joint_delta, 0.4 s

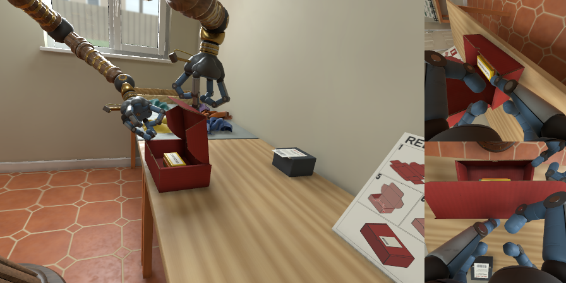R joints 7 78 -86 71 83 -95 11, 709 94 223, -13 -3 -99, 60 79 -10, 13, tips 0 1 178, 35 0 132, 0 34 132, -34 0 132. L joints 81 72 -127 113 112 -21 -22, 557 201 92, 32 -76 -57, -81 10 -58, 14, tips 0 -1 178, 34 0 132, 0 -34 132, -34 0 132. Torso joints 406. Base. Camera 522 -680 380, 29 90 -31, 96 -28 10

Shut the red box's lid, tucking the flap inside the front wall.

R556466465646492511593501t500499501i500500500m500500500r500499500 L497499497495499499501524t500524510i500500500m500500500r500500500 T499 B500500500
